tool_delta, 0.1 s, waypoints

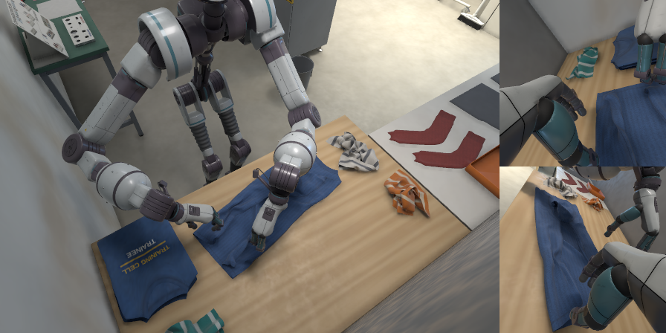R -174 1069 462, 1 100 -1, 100 -1 8, 51, tips 22 22 153, 30 94 154, 6 94 154. L 42 1038 415, 1 100 0, 40 -1 92, 69, tips 22 -5 154, 30 -94 155, 6 -95 154. Base. Camera 1971, 0 83 56, 100 0 0

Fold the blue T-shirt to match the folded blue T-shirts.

R500498503500500492501t500499500i500500500m500501499 L506482503500501506494t500492500i500500500m500500500 B499500500
